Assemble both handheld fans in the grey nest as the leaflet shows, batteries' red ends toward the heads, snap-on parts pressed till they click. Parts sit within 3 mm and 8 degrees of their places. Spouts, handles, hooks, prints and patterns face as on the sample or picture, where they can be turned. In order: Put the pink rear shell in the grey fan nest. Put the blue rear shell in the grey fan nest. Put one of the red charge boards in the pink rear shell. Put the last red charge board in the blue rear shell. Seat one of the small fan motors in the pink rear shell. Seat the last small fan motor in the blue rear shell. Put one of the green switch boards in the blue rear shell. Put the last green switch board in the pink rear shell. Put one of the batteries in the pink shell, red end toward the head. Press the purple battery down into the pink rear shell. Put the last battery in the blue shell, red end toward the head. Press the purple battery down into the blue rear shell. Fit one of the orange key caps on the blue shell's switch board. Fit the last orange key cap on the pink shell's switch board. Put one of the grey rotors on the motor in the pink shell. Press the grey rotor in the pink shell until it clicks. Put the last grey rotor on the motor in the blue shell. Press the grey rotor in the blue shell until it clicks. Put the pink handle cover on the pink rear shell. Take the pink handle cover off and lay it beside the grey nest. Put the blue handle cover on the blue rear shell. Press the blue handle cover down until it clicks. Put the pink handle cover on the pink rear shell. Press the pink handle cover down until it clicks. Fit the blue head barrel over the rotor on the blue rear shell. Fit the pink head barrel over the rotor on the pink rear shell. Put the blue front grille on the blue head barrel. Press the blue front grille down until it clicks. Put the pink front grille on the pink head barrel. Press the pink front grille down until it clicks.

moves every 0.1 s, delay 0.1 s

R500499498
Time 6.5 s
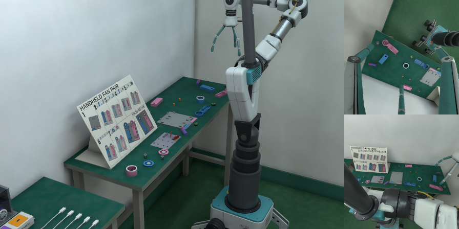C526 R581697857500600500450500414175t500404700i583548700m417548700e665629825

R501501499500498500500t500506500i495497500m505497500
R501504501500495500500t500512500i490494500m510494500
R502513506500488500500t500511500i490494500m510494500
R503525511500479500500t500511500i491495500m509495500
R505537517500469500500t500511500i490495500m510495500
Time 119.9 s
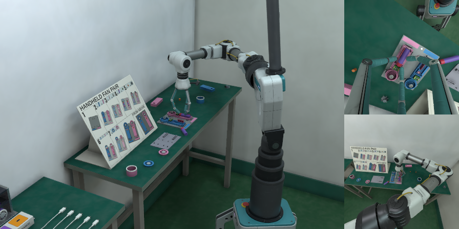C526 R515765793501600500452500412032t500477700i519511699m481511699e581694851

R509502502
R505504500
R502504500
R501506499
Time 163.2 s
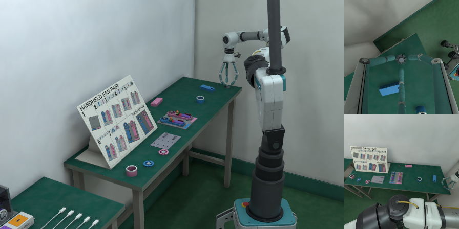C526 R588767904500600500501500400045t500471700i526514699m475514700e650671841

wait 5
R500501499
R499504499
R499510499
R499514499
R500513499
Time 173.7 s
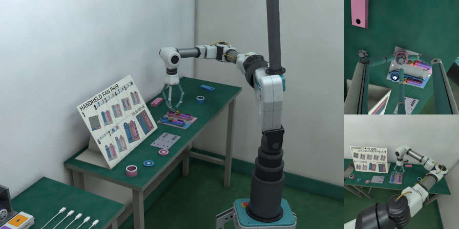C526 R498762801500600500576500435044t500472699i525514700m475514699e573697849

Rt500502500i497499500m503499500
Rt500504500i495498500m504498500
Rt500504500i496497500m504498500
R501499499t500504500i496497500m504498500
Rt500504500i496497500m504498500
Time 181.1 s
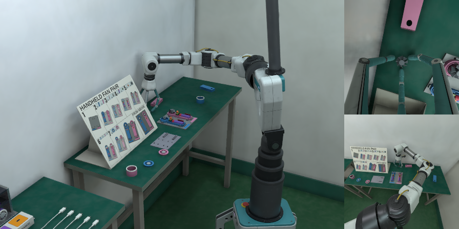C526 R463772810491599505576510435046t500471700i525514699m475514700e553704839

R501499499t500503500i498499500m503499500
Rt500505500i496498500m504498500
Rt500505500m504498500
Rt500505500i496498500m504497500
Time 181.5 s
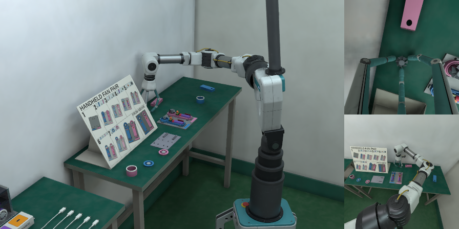C526 R463773810491599505576510435037t500475699i522513699m478513699e553704839

Rt500505500i496498500m504497500
Rt500505500i496498500m504497500
Rt500502499i497498499m504498499
Rt500505498i493496498m508495497
hold
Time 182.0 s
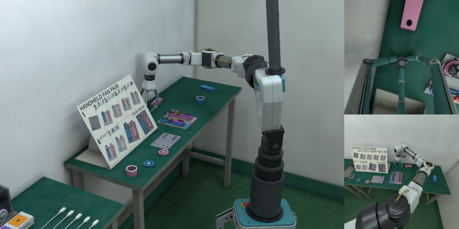C526 R463772810491599505576510435033t500478700i521512700m480512700e553704839

R503499499m507496498
R505499498500500499500
R511498497498500497500
R515498496497500495500
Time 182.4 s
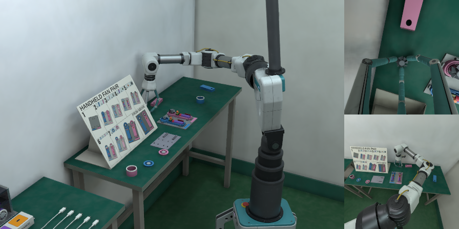C526 R463773810492600505576510435032t500478699i520511699m480511700e553704839

R518498495497500494500
R519498495497500494500
R516499496
R512499497498500497500t500504499i495498498m505497498
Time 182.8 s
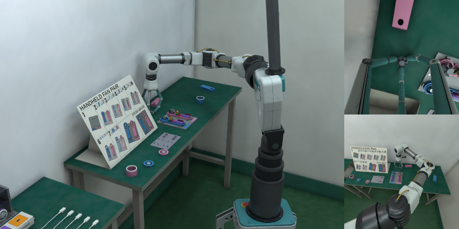C526 R469772809498600502576503435032t500478699i520511699m480512700e554704840

Rt500501500i498499500m502499500
Rt500499500i501500500m499500500
Rt500499500i501501500m499501500
Rt500498500i502501500m499501500
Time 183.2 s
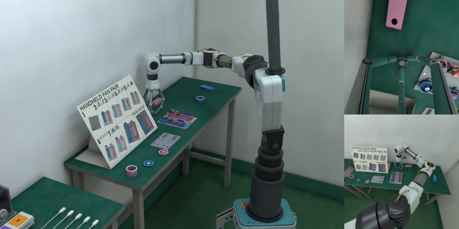C526 R471773808500600500576501435035t500477699i521512699m479512700e555704840

Rt500497500i502501500m498501500
Rt500495500i504502500m496502500
Rt500496500i503502500
Rt500497500
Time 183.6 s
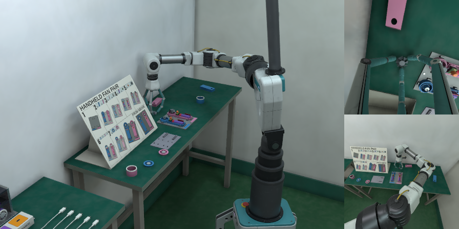C526 R471773808500600500576500435043t500473699i525514699m476514700e555704840

hold
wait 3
R502499498
hold
Rt500503500i498499500m503498500
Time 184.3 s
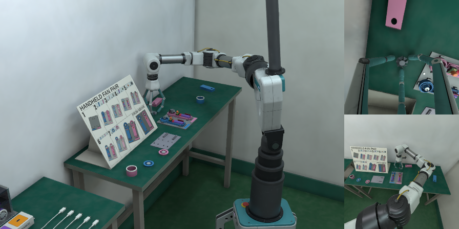C526 R471773808500600500576500435046t500471699i526515699m475515700e555704840

Rt500505500i496498500m505497500
R501499499t500505500i496498500m505497500
Rt500505500i496498500m505497500
Rt500505500i496498500m505497500
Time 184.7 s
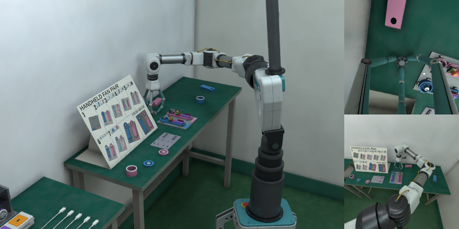C526 R471773808500600500576500435035t500476700i522512700m480512700e555704840

Rt500501500i499500500m501499500
R501499499t500504498i493496498m508495497
Rt500510497i487492496m514492495
Rt500514496i482489494m519489493
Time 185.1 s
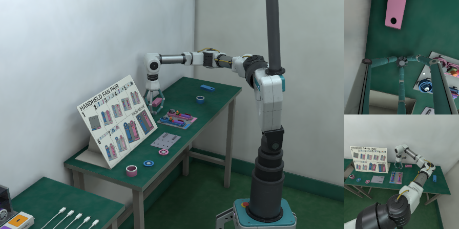C526 R471773808500600500576500435032t500478699i520511699m481511700e555704840

Ri483490494
Ri483491494
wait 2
R501496499
R502493498
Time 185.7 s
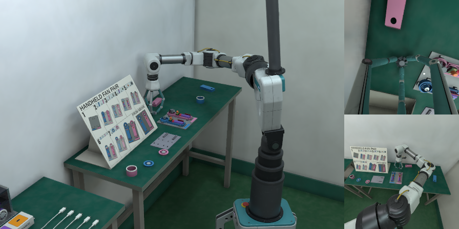C526 R471773808500600500576500435031t500479699i520511699m481511700e555704840

R503491496
R506490491
R512487482500499500500
R518483473
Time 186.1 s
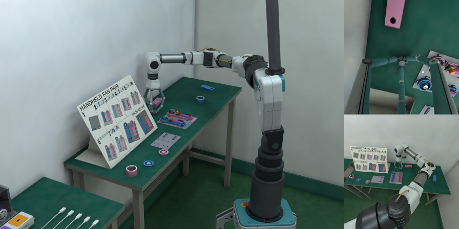C526 R472771806500600500576500435031t500479699i520511699m481511700e555703840

R524478464500498500500e502493502
R528475458i483492494
R529474456500498499500
R528477457500498499500
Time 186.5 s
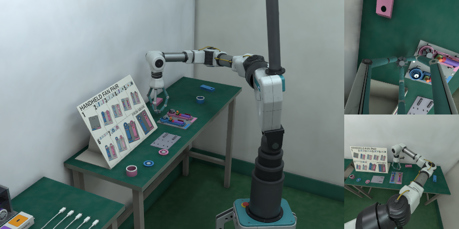C526 R480764795499600500577501437031t500479699i520511699m481511700e556701841

R523487464
R518498472
R512506483
R507509491
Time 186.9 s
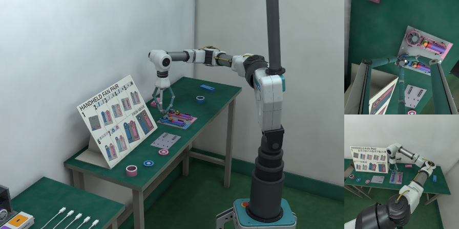C526 R487761784500600501578501438031t500479699i520511699m481511700e554701840

R503506496
R502504498
hold
R501501499500499500500
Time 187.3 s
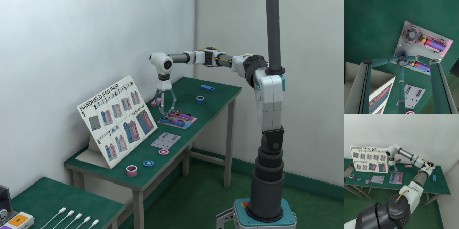C526 R488763783500600500578500438031t500479699i520511699m481511700e554702840

hold
hold
hold
R501499499500499500500
R501500500500498500500
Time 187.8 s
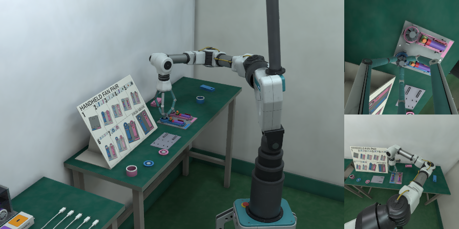C526 R487763783500600500579500439031t500479699i520511699m481511700e554702840

R501501500
R501503500
R501504499
R501505499
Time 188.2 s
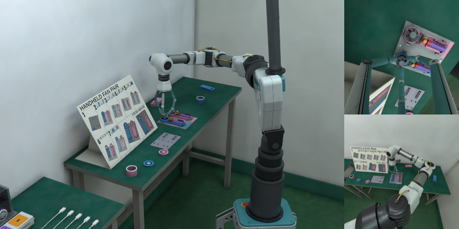C526 R488764783500600500580500440031t500479699i520511699m481511700e555702840

R501505499
R501504499i482493494m518489493
hold
hold
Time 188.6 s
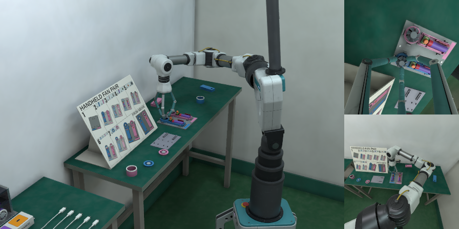C526 R488766783500600500580500440031t500479699i519512699m481511699e555703840

Rt500509497i487494496m514492495
Rt500503499i496498499m505497499
Rt500499500i501500500m500501500
Rt500499500m499501500
Rt500498500i501501500m499501500
Rt500498500i502501500m498501500
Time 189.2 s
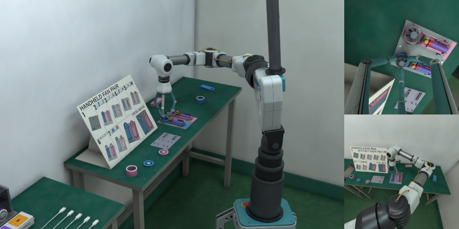C526 R488766783500600500580500440035t500477699i521513699m479512700e555703840

Rt500496500i503502500m497502500
Rm497502500
hold
Ri501500500
Rt500499500
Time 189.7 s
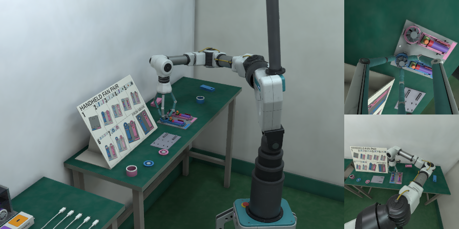C526 R488767783500600500580500440044t500472699i524514699m475514700e555703840

Rt500499501
R501498499
R501496499
R501493499
R501490499
R501487499
R501487499
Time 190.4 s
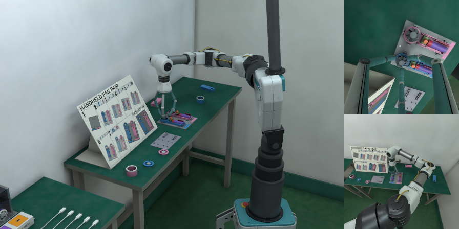C526 R488765783500600500580500440044t500472700i524514699m475514700e555702840

R501489499
hold
hold
hold
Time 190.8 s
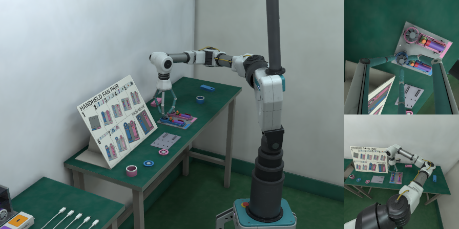C526 R488762783500600500580500440044t500472700i524514699m475514700e554702840

hold
Rt500506500i496498500m505497500
hold
Rt500506500i496498501m505497500
R501499499t500506500i496497500m505497500
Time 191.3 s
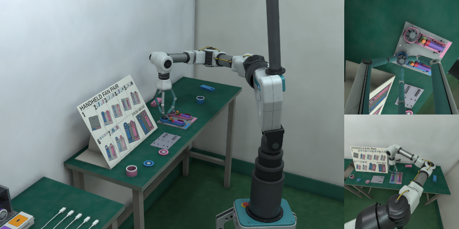C526 R488762783500600500580500440033t500478700i520512700m480511700e554702840

R501500498t500506500i496497500m505497500
Rt500506500i495497500m505497500
Rt500506500i496497500m505497500
Rt500506500i495497500m505497500
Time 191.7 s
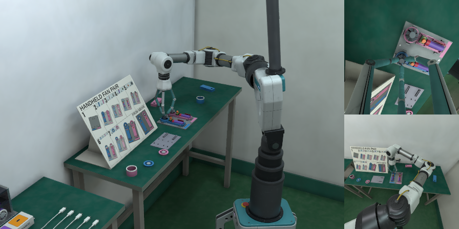C526 R488762783500600500580500440018t500486700i515508700m487507700e554702840

Rt500506500i495497500m505497500
Rt500506500i495498500m505497500
Rt500506500i495498500m505497500
R501499499t500505500i495497500m505497500
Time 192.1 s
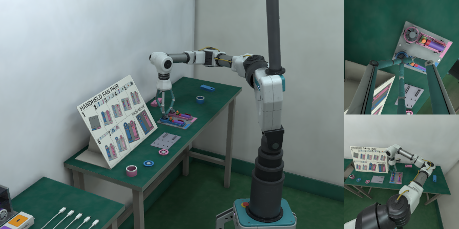C526 R488762783500600500580500440003t500494700i509505700m493504700e554702840

Ri496497500m505497500
Ri495497500
Rt500505498i495497498m506496497
R502499498t500506497i494497497m507496496
R501501498t500506498i495497497m507496497
R501503499t500506498i494496497m508495497
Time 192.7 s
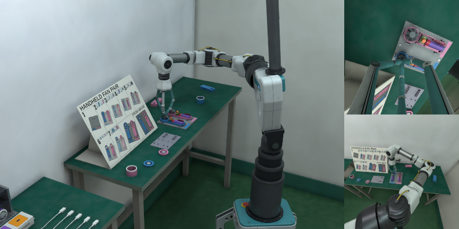C526 R488762782500600500580500440000t500496700i506504700m495504700e554702840

R501505499
R501506500t500508497i492495497m510494496
R501508500t500512495i486491494m515490493
R501510500t500514494i483490492m518489491
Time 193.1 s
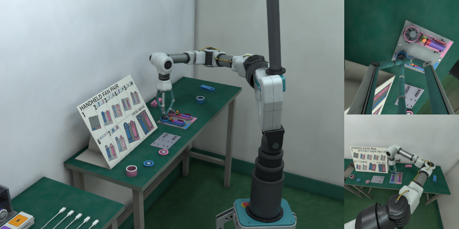C526 R488763782500600500580500440000t500496699i505504699m496504700e554702840

R501512500m517489492
R501513500
hold
hold
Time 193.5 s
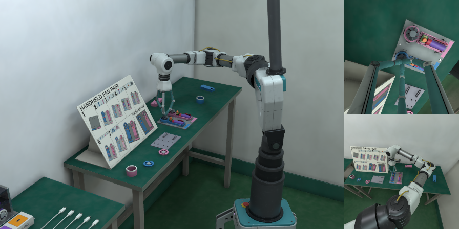C526 R488763782499600500580500440000t500497699i505503699m496504699e554702840

hold
R502507501
R502501501
R501492503500499500500
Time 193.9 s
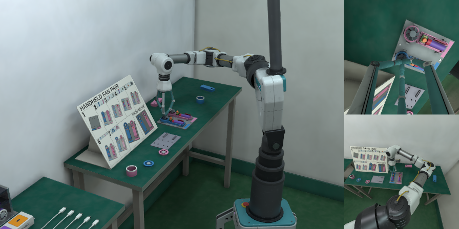C526 R488763782500600500580500440000t500497699i505503699m496504699e554703840

R501484508501497500500i485491493
R499482519501493502500t500503498i493496496m507494496
R497486531502489503500t500486500i510505500m490504499
R495494546503484504500t500477501i521511501m479511500
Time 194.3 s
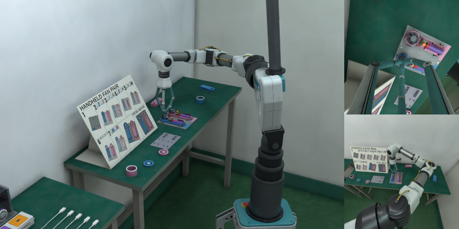C526 R487759788498600501584502445001t500493698i506504698m494503698e557700842

R493500558504481504500t500476501i521512501m479512501
R492503566504478504500m487508501
R492504569505477505500
R492505570505477505500i501501500
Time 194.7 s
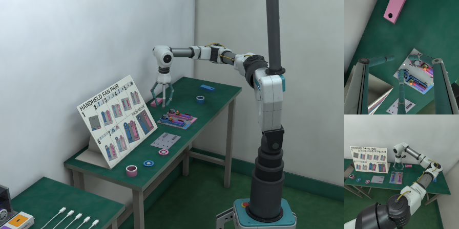C526 R484760808494600504594507466049t500469699i527515699m474515700e567698847

R492504570506477505500
R492505570507477505500
R491505569507477504500
R492504564507479504500
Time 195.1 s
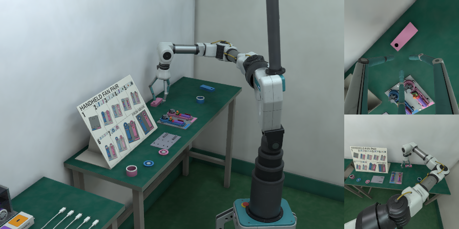C526 R481762828488599507598513488049t500469699i527516699m473516700e574696849

R493503556506481503500
R496502542505486503500
R497501528503490502500
R499502515
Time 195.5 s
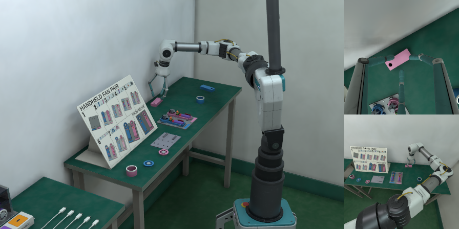C526 R478763846483598510598516509049t500469699i527516699m473516700e579694851

R500503506
hold
R501501499
R501500499501500500500
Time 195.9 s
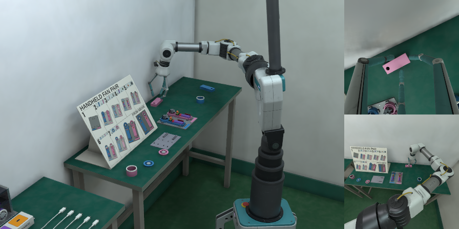C526 R478765849482598510598517512049t500469699i527516699m473516700e580694851

hold
hold
hold
R501501499
R501505499
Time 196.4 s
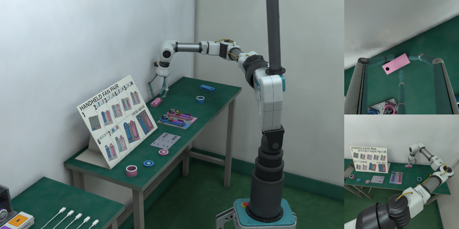C526 R478765849482598511598516512049t500469699i527516699m473516700e580694851

R501511499
R501515499
R502515499
R502512499
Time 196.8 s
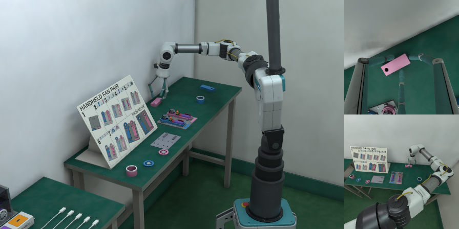C526 R478769849482598511598516512049t500469699i527516699m473516700e580695851

R502507499
hold
hold
Rt500503500i498499500m502499500
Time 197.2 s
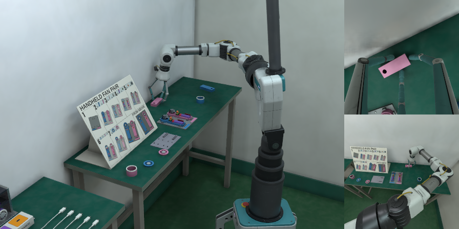C526 R478772849482598511598516512049t500469699i527516699m474515699e580695851

Rt500505500i497498500m504498500
Rt500505500i497498500
Rt500505500i497498500m504498500
Rt500499500i497498500m499500500
Rt500502499i499499500m502498499
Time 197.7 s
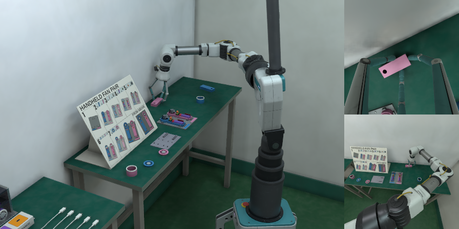C526 R478772849482598511598516512043t500472700i524514699m475514699e580695851

Rt500507498i494496498m508495498
Ri494497498
hold
R502498498
R503498496499500499500
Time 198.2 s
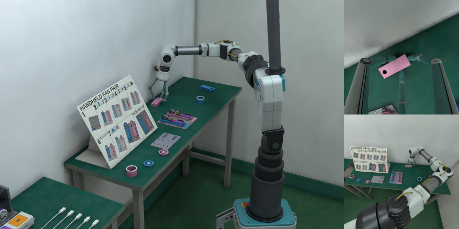C526 R478772849482598511598516512040t500474699i523513699m476514699e580695851

R506498493498500498500
R508498489498500496500
R511498486497500495500
R513498483497500494500
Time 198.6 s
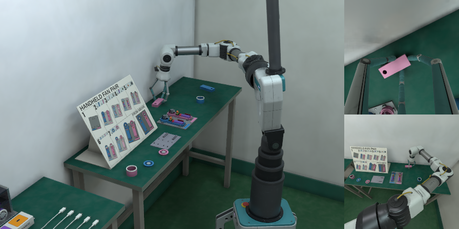C526 R481772846486599508598513512040t500474699i523513699m476514699e580695851

R514498484496500493500
R513498485496500494500
R510499488497500495500e496498499
R507499492t500504499i496498499m505495498
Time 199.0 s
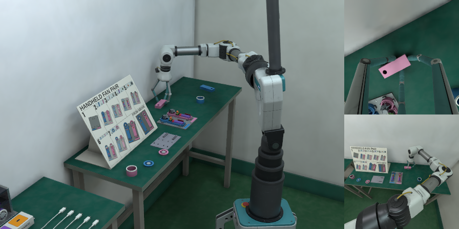C526 R485772841492600504599507511040t500474699i523513699m476514699e579695851

Rt500501500i499500500m502498500
R503499497t500499500i501500500m499500500
Rt500499500i501501500m499501500
Rt500498500i502501500m498501500
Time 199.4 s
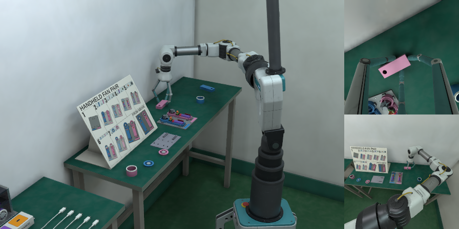C526 R486772840494600504599506511043t500473699i524514699m475515700e579695851

Rt500498500i502501500m498501500
Rt500497500
Ri501501500
Ri501501501
R500498499500500499500t500499500
R500499499499500498500
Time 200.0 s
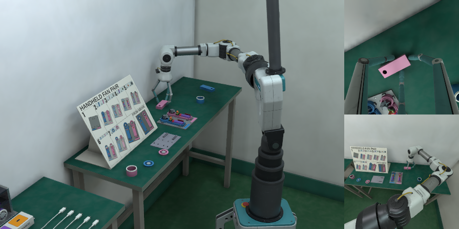C526 R486772840494600504599506511049t500469699i526515699m473516700e579695851

R500499499498500497500i501500500
R500499500497500496500
R500498500498500496500
R500498500498500497500
